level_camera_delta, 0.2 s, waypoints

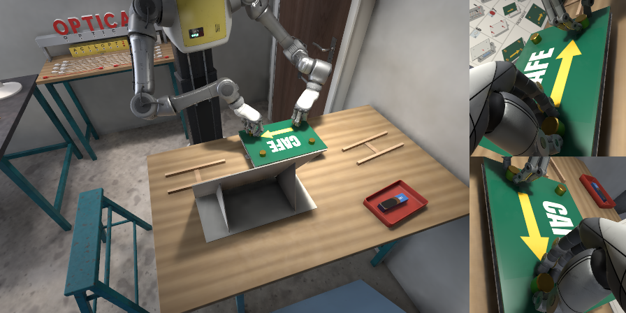R 45 737 873, -2 100 2, 92 3 -39, 18, tips 16 33 133, 26 68 135, 7 67 135, -11 47 60. L 262 737 939, -3 100 -1, 57 2 82, 18, tips 16 -33 134, 26 -68 135, 6 -67 135, -11 -46 60. Base. Camera 819, -3 71 70, 100 4 0

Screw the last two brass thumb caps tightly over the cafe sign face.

R500502501499508501485t499516495i498493497m500496499r500500500 L500501500500507500485t498485495i499509497m500505498r500501500 B500500500
